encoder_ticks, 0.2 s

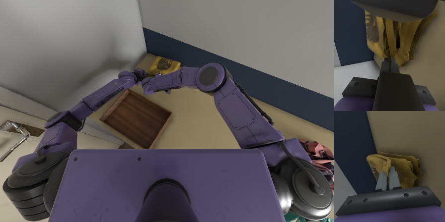R joints 93 -15 45 64 -95 -87 61, 619 10 874, 72 -38 -58, -51 28 -81, 9. L joints 45 41 118 88 -132 -37 -57, 664 140 870, 71 -39 -58, -52 27 -81, 6. Torso joints 786. Base. Head 0 66. Camera 110 0 1479, 41 0 -91, 0 -100 0
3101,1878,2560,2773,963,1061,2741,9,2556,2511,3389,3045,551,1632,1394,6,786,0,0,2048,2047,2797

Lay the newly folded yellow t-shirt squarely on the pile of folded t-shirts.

3101,1876,2560,2776,964,1058,2746,5,2556,2512,3389,3045,551,1633,1393,5,786,0,0,2048,2047,2797
